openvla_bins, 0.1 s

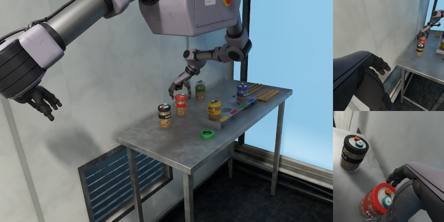R 81 -84 1632, 8 91 40, -100 6 6, 78, tips 14 0 124, 25 93 125, 5 93 125, -11 40 66, -27 37 60. L -383 -1 993, 55 73 41, 16 39 -90, 87, tips 15 4 124, 25 -97 126, 5 -98 126, -15 -98 121, -38 -95 107. Base. Camera 687, -7 -92 -39

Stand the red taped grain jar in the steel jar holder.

128 128 128 125 88 111 208 128 128 128 128 128 128 128 128 128 128 128 128 128 128 128 128 128 128 128 128 128 231 128 128 128 128 128 128 128 128 128 128 128 128 128 128 128 128 128 128
